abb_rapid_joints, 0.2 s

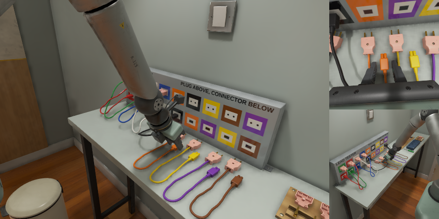R joints 39 43 19 113 -28 -4 1, 587 -187 24, 53 0 -85, 0 -100 0, 35. Torso joints 531. Camera 155 -543 403, 66 63 -41, 70 -71 4
MoveAbsJ [38.7,42.9,18.5,113.4,-28.0,-4.2,0.6], vmax, fine, tool0;
g_MoveTo 34.5;
Set_torso [531.3];

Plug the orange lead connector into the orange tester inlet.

MoveAbsJ [37.7,43.9,17.7,112.6,-27.8,-4.6,0.6], vmax, fine, tool0;
